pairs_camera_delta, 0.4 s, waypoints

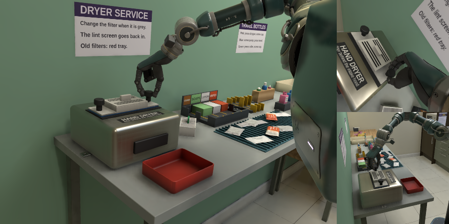R -63 -62 898, -6 95 31, -95 -14 26, 21, tips 14 26 124, 24 63 125, 6 61 126, -10 43 56, -22 42 51. Base. Camera 372, 8 -95 -30

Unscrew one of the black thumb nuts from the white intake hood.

position x=+0 y=-2 z=-3 rotation rx=-0.8 ry=+4.1 rz=+1.5 grip=+8 thumb thumb_x=+0 thumb_y=-5 thumb_z=+0 index index_x=-1 index_y=+6 index_z=+0 middle middle_x=+0 middle_y=+5 middle_z=-1 ring ring_x=+0 ring_y=-1 ring_z=+0 little little_x=+1 little_y=-1 little_z=+1 | base forward=+0 left=+0 turn_left=+0.0
